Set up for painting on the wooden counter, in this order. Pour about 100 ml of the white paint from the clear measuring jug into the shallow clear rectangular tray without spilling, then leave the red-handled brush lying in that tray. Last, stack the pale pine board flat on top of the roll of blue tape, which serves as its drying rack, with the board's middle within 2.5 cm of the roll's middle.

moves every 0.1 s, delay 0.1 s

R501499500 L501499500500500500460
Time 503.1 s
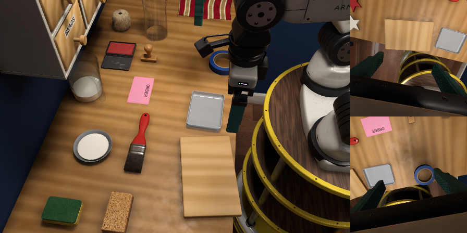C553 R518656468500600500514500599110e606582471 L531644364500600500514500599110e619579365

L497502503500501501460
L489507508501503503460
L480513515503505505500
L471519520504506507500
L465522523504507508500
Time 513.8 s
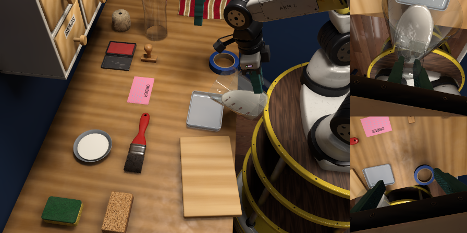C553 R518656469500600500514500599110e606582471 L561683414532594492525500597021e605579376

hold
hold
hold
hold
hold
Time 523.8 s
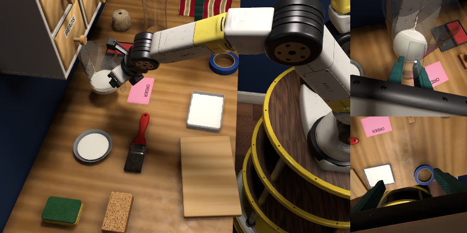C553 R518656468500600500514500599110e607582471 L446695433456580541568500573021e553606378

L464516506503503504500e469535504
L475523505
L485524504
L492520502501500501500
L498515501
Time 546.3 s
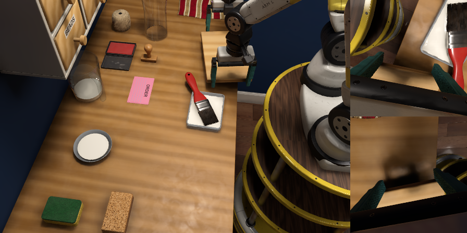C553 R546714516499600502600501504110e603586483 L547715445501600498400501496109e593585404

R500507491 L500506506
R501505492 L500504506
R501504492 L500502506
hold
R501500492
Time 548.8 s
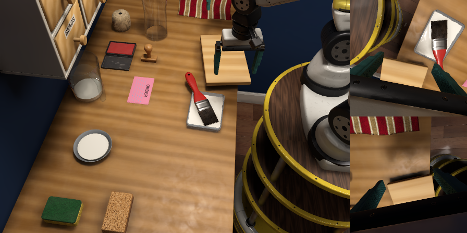C553 R546691523500600500600500503110e613583481 L547691438500600500400500497109e604579387

R501499498 L500500498
hold
R501499498 L501500498
hold
hold
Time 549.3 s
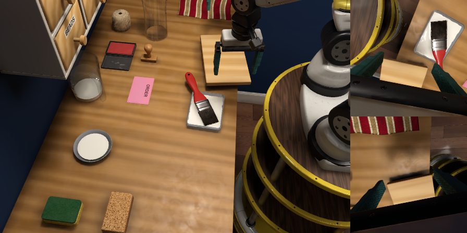C553 R546691523500600500600500503110e613582481 L546691438500600500400500497109e604579387

hold
hold
hold
hold
hold
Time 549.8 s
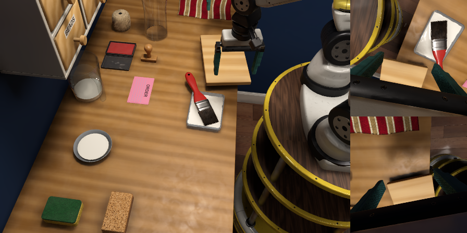C553 R546691523500600500600500503110e613582481 L546691438500600500400500497109e604579387

hold
hold
hold
hold
hold
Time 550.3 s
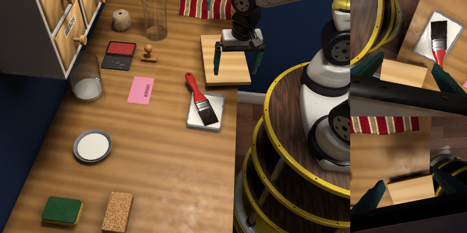C553 R546691523500600500600500503110e613582481 L546691438500600500400500497109e604579387

hold
hold
hold
hold
hold
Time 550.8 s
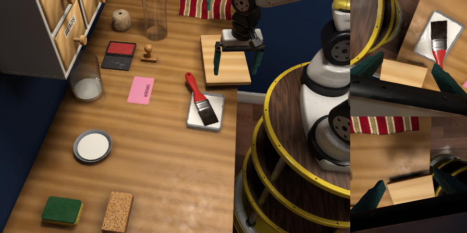C553 R546691523500600500600500503110e613582481 L546691438500600500400500497109e604579387

done
